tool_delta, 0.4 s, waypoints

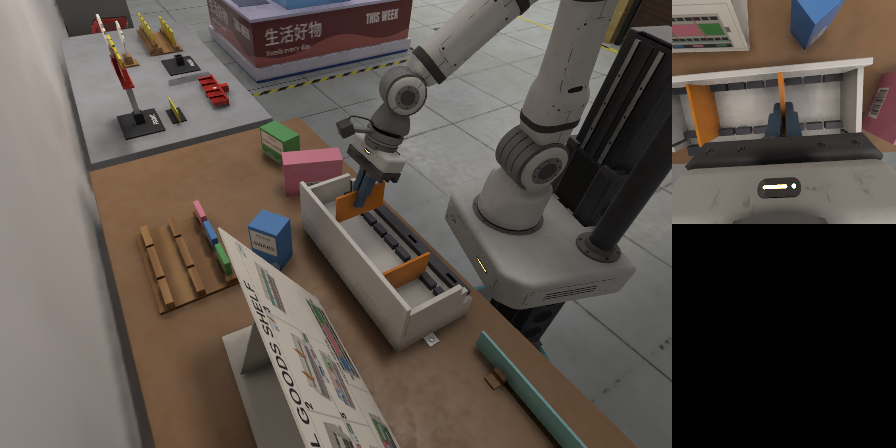R 54 515 614, -29 94 -18, -51 0 86, 4. Base. Camera 665, 1 69 72, 100 -2 0

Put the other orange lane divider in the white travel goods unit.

R489501531500500500496 B500500500
